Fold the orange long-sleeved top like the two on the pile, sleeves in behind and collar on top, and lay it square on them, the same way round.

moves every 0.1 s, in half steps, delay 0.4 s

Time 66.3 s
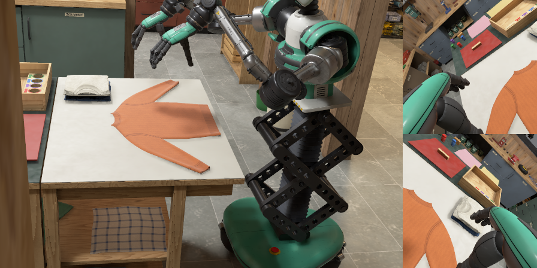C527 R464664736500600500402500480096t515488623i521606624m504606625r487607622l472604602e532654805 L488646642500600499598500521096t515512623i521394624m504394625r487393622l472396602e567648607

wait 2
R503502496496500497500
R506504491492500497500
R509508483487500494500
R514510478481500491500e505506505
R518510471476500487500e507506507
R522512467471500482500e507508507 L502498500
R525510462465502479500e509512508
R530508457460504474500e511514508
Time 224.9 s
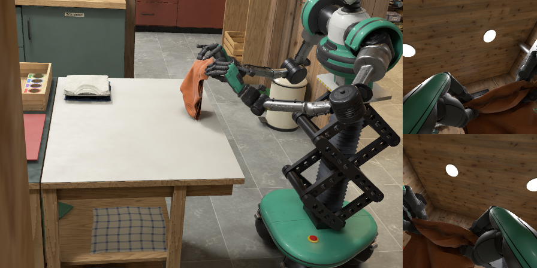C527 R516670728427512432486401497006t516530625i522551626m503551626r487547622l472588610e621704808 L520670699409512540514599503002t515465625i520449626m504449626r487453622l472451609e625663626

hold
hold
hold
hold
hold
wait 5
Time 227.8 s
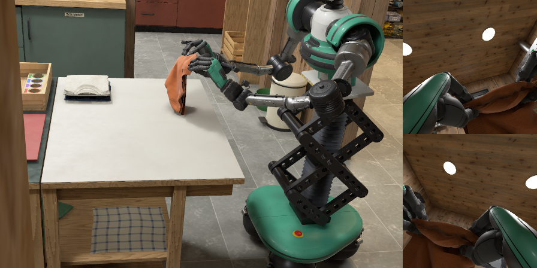C527 R499670735427512433486401497006t516530625i522551626m503551626r487547622l472588610e603704816 L504670707409511540514599503002t515465625i520449626m504449626r487453622l472451609e608663634

B543468500
B543468500
B541470500
B539472500
B535474500
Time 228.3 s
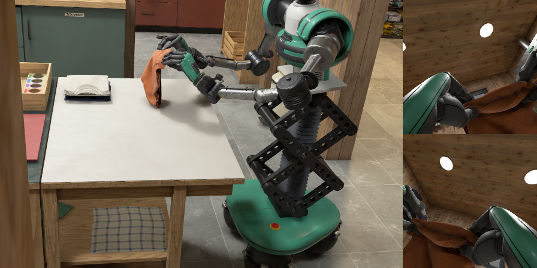C527 R474670747427512433486401498006t516530625i522551626m503551626r487547622l472588610e579704827 L479670718409512540514599503002t515465625i520449626m504449626r487453622l472451609e584663645

B532476500
B528479500
B524483500
B518487500
B513490500
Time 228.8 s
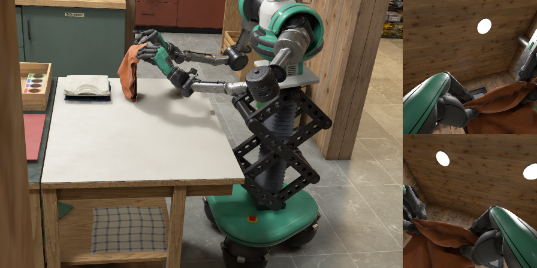C527 R451671757427512432486401498006t516530625i522551626m503551626r487547622l472588610e556704838 L455670729409512540514599503002t515465625i520449626m504449626r487453622l472451609e561663656

B507494500
hold
hold
hold
hold
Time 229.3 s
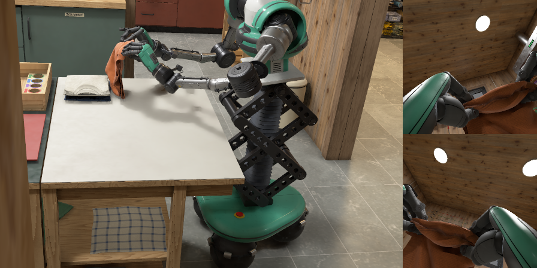C527 R438671763427512432486401497006t516530625i522551626m503551626r487547622l472588610e543704844 L443671734409512540514599503002t515465625i520449626m504449626r487453622l472451609e548663662

R498500502
hold
hold
hold
hold
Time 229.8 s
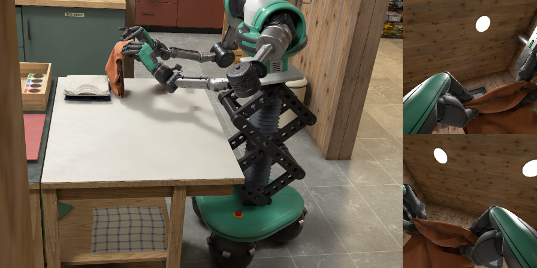C527 R438670763427512433486401497006t516530625i522551626m503551626r487547622l472588610e542704844 L442670735409511540514599503002t515465625i520449626m504449626r487453622l472451609e547663662

hold
hold
Re489492518
Re482488531
Re478484533
Re480484531
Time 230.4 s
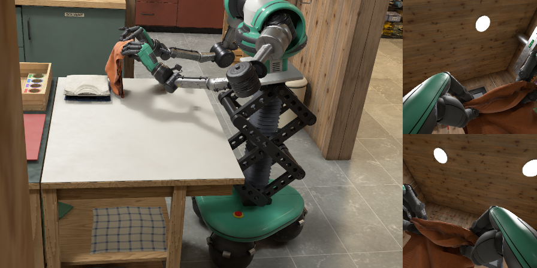C527 R437670763427512433486401497006t516530625i522551626m503551626r487547622l472588610e542704844 L442670735409512540514599503002t515465625i520449626m504449626r487453622l472451609e547663662

Re476480532
Re473478536
Re471474537
R502500500e467470539
Re462464540
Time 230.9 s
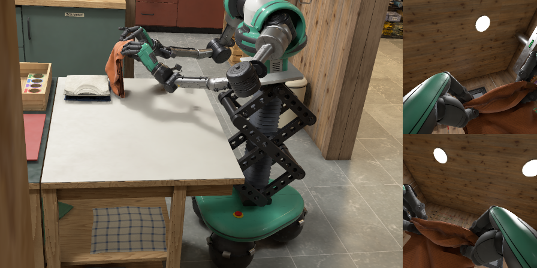C527 R437670763427512433486401498006t516530625i522551626m503551626r487547622l472588610e538701850 L442670735409512540514599503002t515465625i520449626m504449626r487453622l472451609e547663662

Re458458539
R500500500e456452539
Re453446534
Re454442532
R500498502e453440526
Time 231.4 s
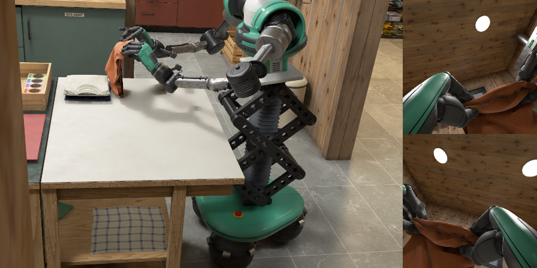C527 R438670763427512433486401498006t516530625i522551626m502551626r487547622l472588610e530694860 L442670735409512540514599503002t515465625i520449626m504449626r487453622l472451609e547663662

R500500502e453440522
Re456440516
R500500500e462444509
Re477464506
R500500502
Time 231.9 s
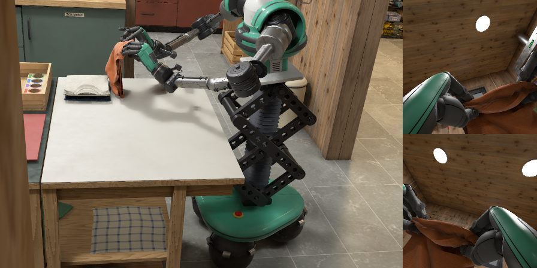C527 R437670763427511433486401498006t516530625i522551626m503551626r487547622l472588610e518680868 L442670735409512540514599503002t515465625i520449626m504449626r487453622l472451609e547663662

hold
hold
hold
hold
hold
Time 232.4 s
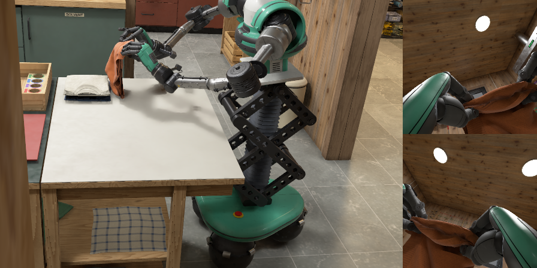C527 R437670763427511432486401498006t516530625i522551626m503551626r487547622l472588610e510670870 L442670735409512540514599503002t515465625i520449626m504449626r487453622l472451609e547663662

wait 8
R500486498501500494500 L500486498501500496500
R500472498502500490500 L498474498502500490500
R498460498502500486500 L497462495502500486500
R496458497503500484500 L497458495501500484500
R494460497503500482500 L495460495501500482500
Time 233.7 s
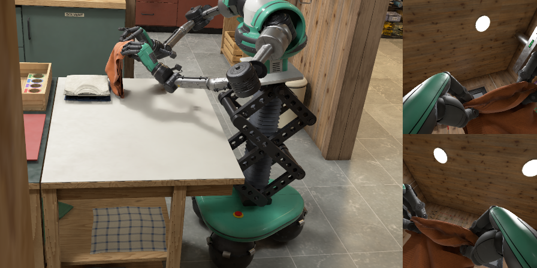C527 R437670763427511432486401498006t516530625i522551626m503551626r487547622l472588610e511670870 L442670735409512540514599503002t515465625i520449626m504449626r487453622l472451609e547663662

R493468495503500482500 L492468497503500482500
R491476496503500482500 L491476494503500482500
R491482496503500482500 L489482494503500482500
R487484496503500482500 L485486493502500480500
R485486493503500482500 L483486495502500480500
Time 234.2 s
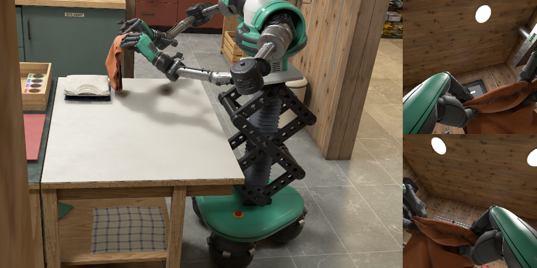C527 R437662763429522433474403496006t515530625i522551626m503551626r487547622l472588610e510667873 L441662734411522540526597504002t515465625i520449626m504449626r487453622l472451609e550659659

R481488494503500482500t504537484 L481488494503500482500
R479490494503500482500 L479490494503500482500
R475490493504500480500 L475490493503500482500
R473492493504500480500 L473492493501500482500
R472494495503500482500 L473494491501500482500
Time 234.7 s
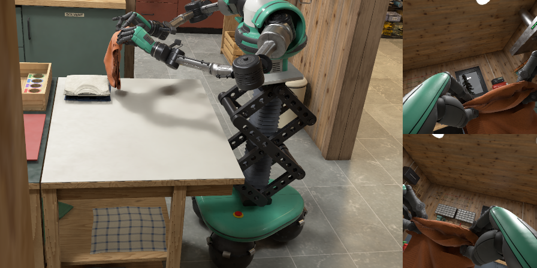C527 R433658761434534433459409493006t515530625i522551626m503550626r487547622l472588610e508663873 L438658733416535541541591507002t515466625i520449626m504449626r487453622l472451609e549654657

R472494495503502484500 L473494491503500484500
R476494496502502488500 L477494494502498488500
R485496495502500490500 L484496497502498490500
R492498499 L492498497
hold
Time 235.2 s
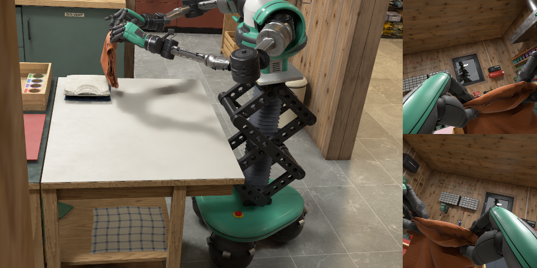C527 R427656759441547434445417491006t515530625i522551626m503550626r487547622l472588610e504657871 L432656731423547543555583509002t514466625i520449626m504449626r487453622l472451609e546649657

hold
hold
L500498500
hold
hold
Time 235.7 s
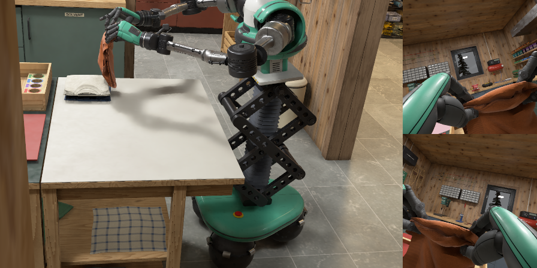C527 R423656758444551435439421490006t515530625i522551626m503550626r487547622l472588610e501654869 L428656730426551543561579511002t514466625i520449626m504449626r487453622l472451609e544646658

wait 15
R492498499 L492496499
R482496497 L482494497
R474494497500500502500 L474494495
R470494497 L472496497500502502500
R466496496 L469496494
R465498494500500502500 L465498494500500502500
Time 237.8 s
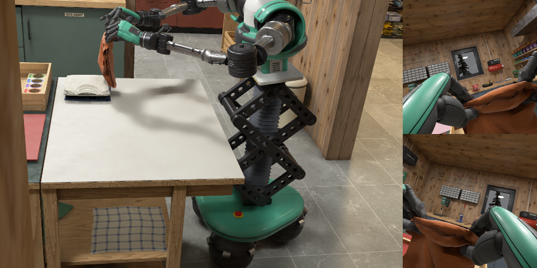C527 R423656758444551435439421490006t515530625i522551626m503550626r487547622l472588610e501654869 L428656730425551543560579511002t514466625i520449626m504449626r487453622l472451609e543645658

R463502493 L461500493
R458504494500500502500 L460504495500500502500
R458506494 L458508494499500504500
R461508493500500502500 L461510493
R463510493 L463508493
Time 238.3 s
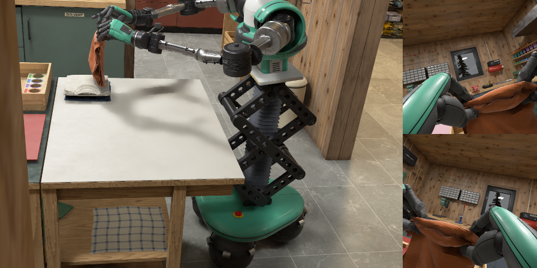C527 R415655757443550435441420490006t515530625i522551626m503550626r487547622l472588610e498654865 L420655728425551543560580510002t514466625i520449626m504449626r487453622l472451609e539646662

R465510494500502502500 L465508494500500502500
R469510494 L466510496
R470510497499500504500 L470512495500498502500
R474510497 L476508496499498504500
R480508496 L482508497
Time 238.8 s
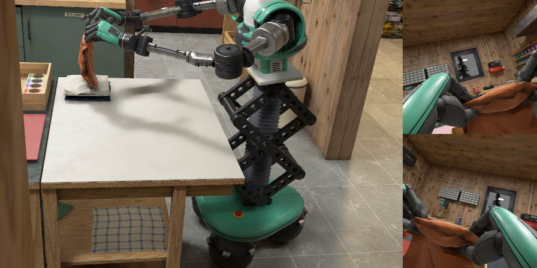C527 R404657755443549435442419490006t515530625i522551626m503550626r487547622l472588610e495656858 L409657727424550543558581509002t514466625i520449626m504449626r487453622l472451609e533651667

R490502498 L490504498
L496500499
hold
hold
hold
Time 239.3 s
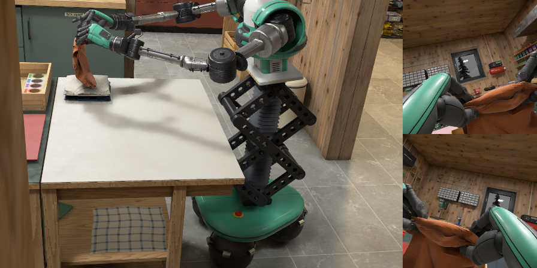C527 R397660754442548434443418490006t515530625i522551626m503550626r487547622l472588610e494660851 L402660726423548542557582509002t514466625i520449626m504449626r487453622l472451609e529657674

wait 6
R492498499 L492498499
R482500497 L482498497
R474500495 L474500495
R470502495 L470502495
R469502494 L468502496
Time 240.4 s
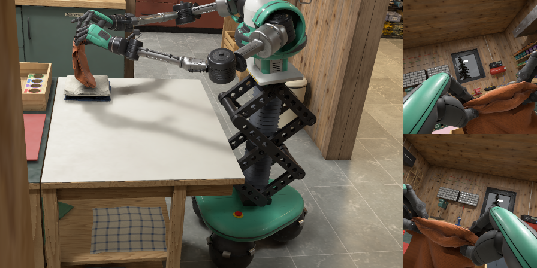C527 R396660754442548435443418491006t515530625i522551626m503550626r487547622l472588610e494661851 L401660725423548542556582509002t514466625i520449626m504449626r487453622l472451609e529658675

R469506494 L468508496
R470514495 L470516495
R472522495 L472528495
R476530496 L476534496
R480532496 L480534496
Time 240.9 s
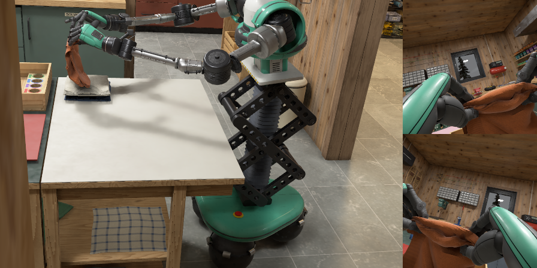C527 R390660753442548434443418490006t515530625i522551626m503550626r487547622l472588610e493662844 L395660724423548542557582509002t514466625i520449626m504449626r487453622l472451609e525662682

R486530498 L486530498
R490528498 L490528498500500500500
R494524501500502502500 L494524499
R496522499 L496520499
L498512500
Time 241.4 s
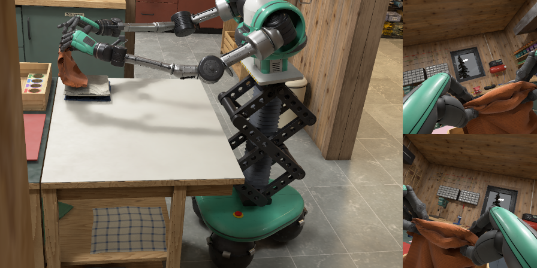C527 R383667751442548434443418490006t515530625i522551626m503550626r487547622l472588610e494669832 L388667723423548542556582509002t514466625i520449626m504449626r487453622l472451609e521671701

R500502500
hold
hold
hold
hold
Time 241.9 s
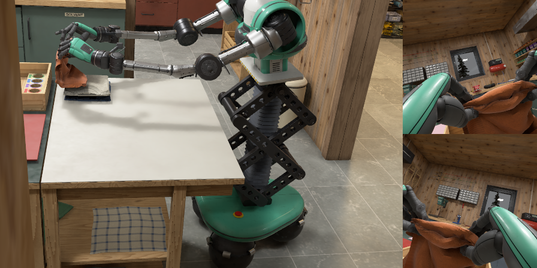C527 R381673751441548435443418491006t515530625i522551626m503550626r487547622l472588610e497674823 L386673723423548542556582509002t514466625i520449626m504449626r487453622l472451609e519671707

L498498500
hold
hold
R500500500
hold
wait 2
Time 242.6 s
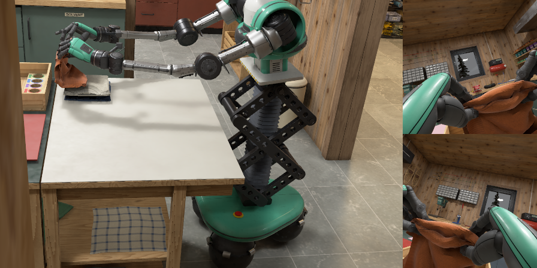C527 R381673751441548435443418491006t515530625i522551626m503550626r487547622l472588610e497674823 L386673723423548542556582509002t514466625i520449626m504449626r487453622l472451609e519670707

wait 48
R510502502 L510504500
R520508504 L520508502
R528514505 L528514503
R532516504500498500500 L531514506
R533518506 L533518506
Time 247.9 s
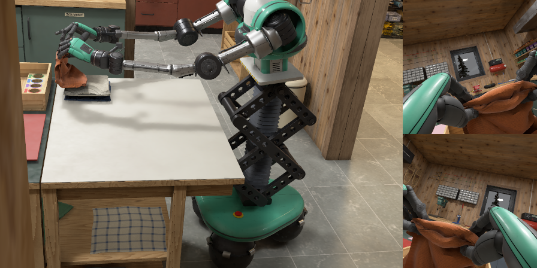C527 R381673751441548435443418491006t515530625i522551626m503550626r487547622l472588610e497674823 L386673723423548542556582509002t514466625i520449626m504449626r487453622l472451609e519670707

R536520504 L535518506
R539522507500500498500 L537520507
R539522507 L539522507502500498500
R541526507501500496500 L541524507e536516456
R542526506501498496500 L542524506501500496500e536508450
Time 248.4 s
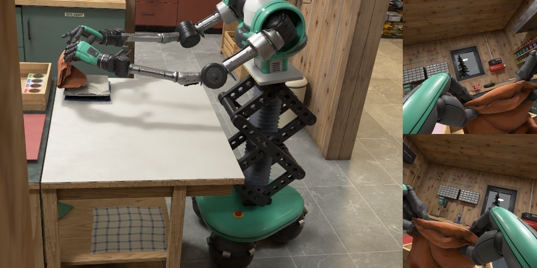C527 R388676752441548435444418491006t515530625i522551626m503550626r487547622l472588610e500679830 L392676724423548542556582509002t514466625i520449626m504449626r487453622l472451609e526679703

R541528507501498496500 L542528506e533506453
R542530506501498496500e521514530 L539528507501502496500e530504459
R537530507501500494500e520514526 L539532507501502494500e529504463
R536530504e520512522 L538530505e528502470
R533532506501500496500e521514518 L536532504501500496500e526506478
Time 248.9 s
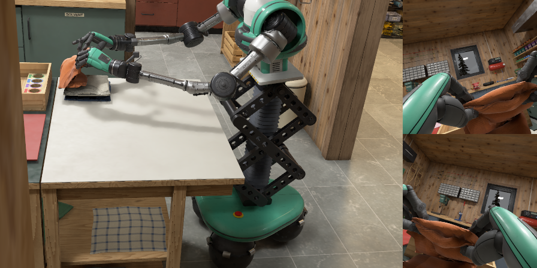C527 R398682754442549435442419490006t515530625i522551626m503550626r487547622l472588610e505682841 L402683726424549542558581510002t514466625i520449626m504449626r487453622l472451609e535684693

R531532506501500496500 L533534506501500496500
R530532505501500496500 L531534506
R526532503501500496500 L524530504501500496500
R522530504 L522530504
R518528503500498498500 L518526501500502498500
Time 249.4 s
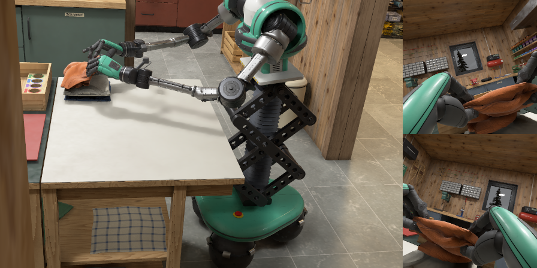C527 R408691756444552435439421490006t515530625i522551626m503550626r487547622l472588610e510686848 L412690727426552542560579510002t514466625i520449626m504449626r487453622l472451609e542686685

R516524501500498498500 L516526503500502498500
R512520502500500498500m502488494 L512520502
R508514501 L508512501
Rr501494497
hold
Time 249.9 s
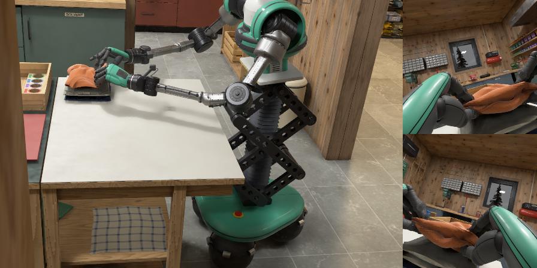C527 R414699757445553435437423489006t515530625i522551626m503550626r487547622l472588610e516690849 L418699728427553543563577510002t514466625i520449626m504449626r487453622l472451609e549690686

hold
hold
hold
L498502500t504466485i499519492
Lt503474490i499514494m500507497
Lt502480493i500511496m500505498
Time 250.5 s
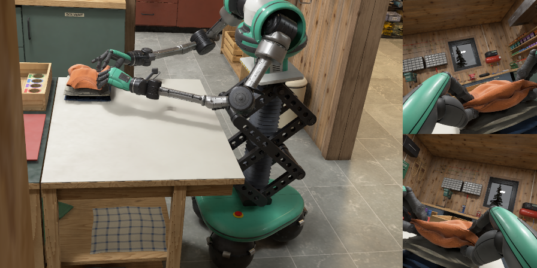C527 R415701757445553436438423489006t514530625i521551626m501551627r487549623l472588610e518692849 L420701729427554543563577510002t514466625i520449626m504449626r487453622l472451609e551694689

hold
hold
hold
Lt502479493m500506497
hold
Rt504533486i498483492m503491495r501498498 Lt502482494i498508497m500503498r500498500l499498501
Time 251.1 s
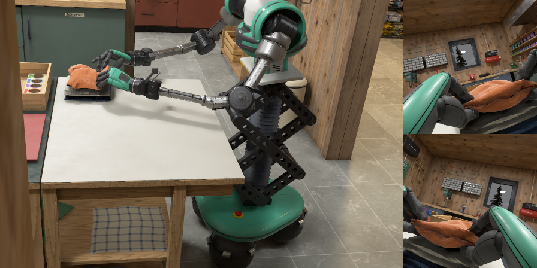C527 R415701757445553436438423489006t514530625i521551626m501551626r487548623l472588610e518692849 L420701728427554543563577510003t514466625i521449626m504448626r487453622l472451609e551694690

R498504500t502516494i499499498m502504498r500508500l501495501 L498498502t501496498i499494501m500491500r499489501l498490502
R496500499t501494499i500519501m500520500r500520501l500495500 L496496501t500512499i500479501m501481500r499477502l499478501
R496496499t501486500i500522500m501524500r499524500l501492499 L494494499t500518499i499478500m501478500r500478500l500476500
R496492499t500482501i500519499m502520499r499522499l500499499 L494494497t500519500i499479498m501485499r501486499l502482498
R496492499t500485500i500512498m502510499r500511499 L496496499t500516499m500492499r501492498l502490498
R496494499t500488500i500505499m501503499r501505499l500501499 L498498500t499513500i500495500r501494499
R496496499t499491500i500501500r501501500 L496498499t499512500i501499500
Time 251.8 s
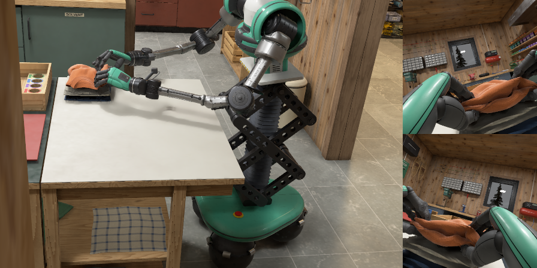C527 R415701757446554436437423489019t515529624i521563627m502564626r487562623l472581611e518692849 L420701729428554543563577510019t515470624i521438627m504435626r486436624l470435611e551693689

R496496499t499493500m500499500r501500500 L496498499t498510500
R494496499t499495500 L496498499
R494494499 L496498499t498507500
R496494499t499499500 L496498499
R496494499 L496496499t498504501
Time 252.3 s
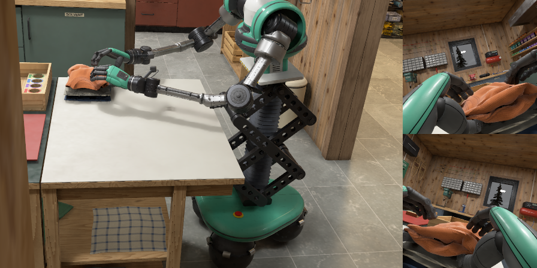C527 R414699757446554436437423489049t516514624i521578625m504578625r487578622l472580610e516690850 L418699728427554543563577510047t516484624i521423626m504423625r488423621l472421609e549692687

Rt500504500 L496496499t498503501
R498498500t500505500 L496496499t497501501
Rt500505500 L496498499t497500500
L500498498t498499500
R503498505 L505498497t498499500
